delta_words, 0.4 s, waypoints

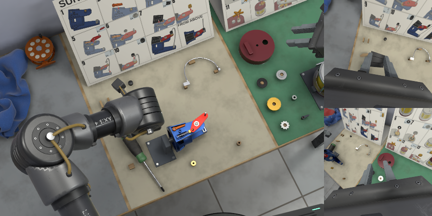R 339 1159 577, -65 71 28, 40 0 91, 30. L -94 1243 418, -19 87 46, 92 0 39, 33. Base. Camera 1372, -1 95 31, 100 1 0

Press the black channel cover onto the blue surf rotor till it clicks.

R right 0 L right 78 up 40 near 45 ccw 1 close 32 B500500500
